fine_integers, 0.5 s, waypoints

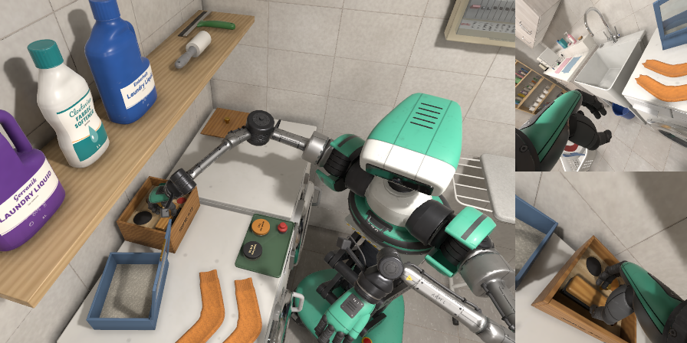R 593 -509 116, -12 -9 -99, 56 -83 1, 39, tips 15 19 124, 24 72 125, 7 73 126, -10 42 56, -22 42 51. L 491 135 223, 10 -1 -100, -100 -1 -10, 29, tips 15 -25 125, 23 -69 125, 6 -69 125, -10 -40 67, -21 -39 59. Base. Camera 819 272 1043, -45 -56 -70, -78 63 0
59291,-50947,11603,29469,9063,-2199,3864,1452,1908,12445,2397,7240,12538,667,7303,12569,-1030,4214,5637,-2180,4151,5147,49131,13520,22307,-21860,21641,-1102,2928,1517,-2471,12467,2338,-6863,12509,625,-6936,12512,-1022,-4034,6657,-2135,-3934,5922,0,0,0

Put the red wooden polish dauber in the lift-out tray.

57502,-48415,16988,27259,14691,-1605,3666,1453,2060,12444,2400,7317,12539,670,7290,12572,-1020,4013,6427,-2104,3858,5701,49109,13526,22289,-21861,21639,-1105,2904,1503,-2407,12487,2335,-6860,12511,582,-6940,12540,-1032,-3994,6577,-2105,-3924,5929,2,-4,-1
